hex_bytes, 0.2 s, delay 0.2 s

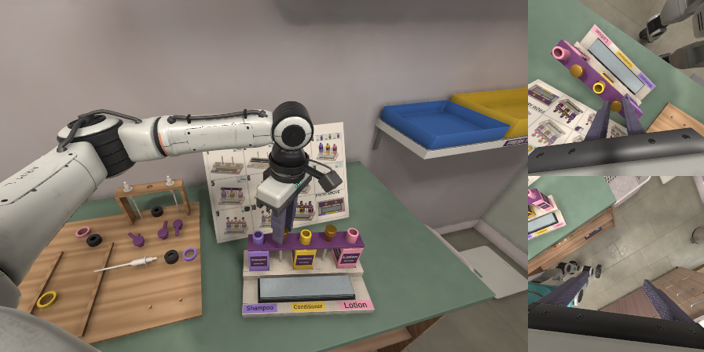R 470 189 -62, 0 100 0, 90 0 -44, 128. L 43 415 328, 0 100 0, -59 0 -81, 29. Base. Head 26 38. Camera 575, 0 62 79, 100 0 0

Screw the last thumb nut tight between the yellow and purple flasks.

8008008008008008000008008008058058002D8C6A800800800800800
